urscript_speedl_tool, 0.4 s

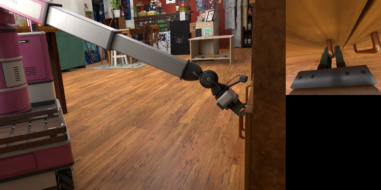R 366 331 983, 65 71 -28, -40 0 -92, 15. Camera 642, -2 23 97, 100 8 0

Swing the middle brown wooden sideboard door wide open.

speedl(in_tool([-0.008, -0.004, -0.009, -0.04, 0.02, 0.03]), a=5)
rq_move(255)
